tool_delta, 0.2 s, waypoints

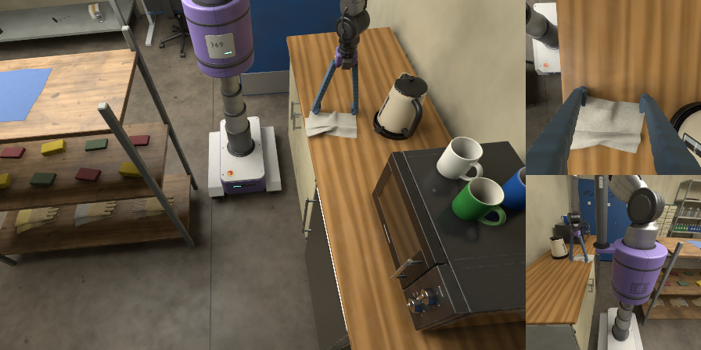R 271 1012 1026, 0 100 5, 100 0 -7, 141. Camera 1933, -4 83 56, 100 5 0

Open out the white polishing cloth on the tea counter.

R499503504500500513503
